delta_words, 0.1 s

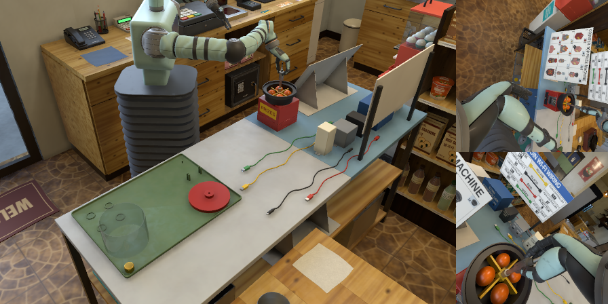R 250 794 1611, 0 100 0, 76 0 -65, 13, tips 13 27 104, 20 52 105, 5 52 105. L -7 689 1993, 34 8 -94, -39 -89 -22, 81, tips 13 10 103, 18 -89 104, 3 -90 105. Base. Camera 1063, 0 62 79, 100 -1 0

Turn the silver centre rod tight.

R near 1 cw 5 close 13t500503499i500499499m500499499 L near 1 tipaway 0m500500500 B500500500
